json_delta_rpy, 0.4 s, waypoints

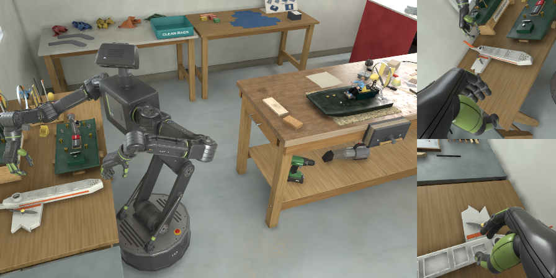R 550 -29 203, -28 20 -94, 88 44 -17, 32, tips 15 24 124, 24 70 126, 7 71 125, -10 40 66, -22 39 60. L 301 359 293, 0 -1 -100, -58 82 -1, 36, tips 15 -21 124, 21 -72 125, 3 -72 125, -12 -73 122, -28 -75 109. Base. Camera 678 1303 1231, -53 -58 -62, -74 67 1

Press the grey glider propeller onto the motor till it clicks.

{"right": {"position": {"x": 85.0, "y": 50.1, "z": -111.1}, "rotation": {"roll": -10.7, "pitch": -15.0, "yaw": 16.1}, "thumb": {"thumb_x": 0.1, "thumb_y": -0.2, "thumb_z": 0.0}, "index": {"index_x": 0.0, "index_y": 0.5, "index_z": 0.0}, "middle": {"middle_x": 0.0, "middle_y": 0.1, "middle_z": 0.0}, "ring": {"ring_x": 0.0, "ring_y": 0.0, "ring_z": 0.1}, "little": {"little_x": 0.1, "little_y": 0.0, "little_z": 0.1}}, "left": {"position": {"x": -0.2, "y": 0.0, "z": 0.0}, "grip": 0.36, "thumb": {"thumb_x": 0.3, "thumb_y": -0.3, "thumb_z": 0.0}, "index": {"index_x": 0.0, "index_y": -0.1, "index_z": 0.0}, "middle": {"middle_x": 0.1, "middle_y": 0.4, "middle_z": 0.1}, "little": {"little_x": 0.1, "little_y": -0.2, "little_z": 0.0}}, "base": {"forward": -0.1, "left": 0.0, "turn_left": 0.0}}
